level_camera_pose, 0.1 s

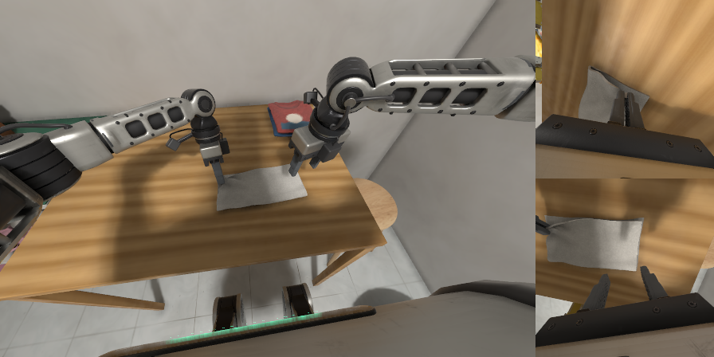R 90 332 297, -15 98 10, 87 8 48, 54. L -140 416 324, 10 94 -33, -30 35 89, 5. Base. Head -8 52. Camera 446, 0 79 62, 100 0 0
R522583324485598510587508548054 L465604331510594467470535589005 B500500500 E500500

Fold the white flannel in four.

R527582326487599506588509547054 L465604331510594467470534589004
